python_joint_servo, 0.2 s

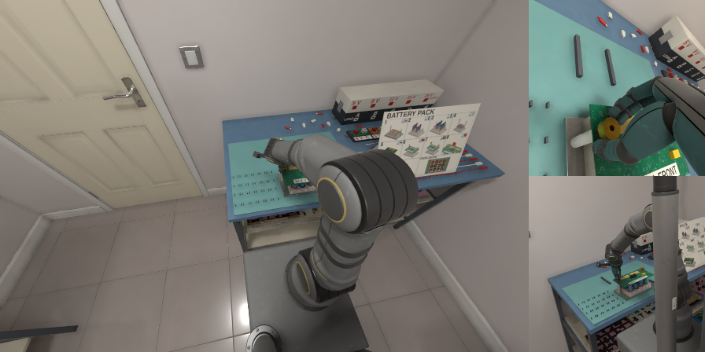R joints -6 3 3 127 -52 36 90, 452 -16 105, 0 0 -100, 75 -66 0, 31, tips 13 18 104, 17 62 105, 4 61 105. Torso joints 487. Base. Camera 12 145 651, 60 -11 -79, -18 -98 0
arm.servo_j([-0.097, 0.059, 0.050, 2.214, -0.913, 0.626, 1.565])
arm.gripper.move(0.031)
arm.move_thumb(0.013, 0.018, 0.104)
arm.move_index(0.017, 0.062, 0.105)
arm.move_middle(0.004, 0.061, 0.105)
torso.move(0.487)
base.move(0.000, 0.000, 0.000)

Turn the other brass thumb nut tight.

arm.servo_j([-0.040, -0.003, 0.013, 2.287, -0.822, 0.378, 1.163])
arm.gripper.move(0.032)
arm.move_thumb(0.013, 0.017, 0.104)
arm.move_middle(0.004, 0.062, 0.105)
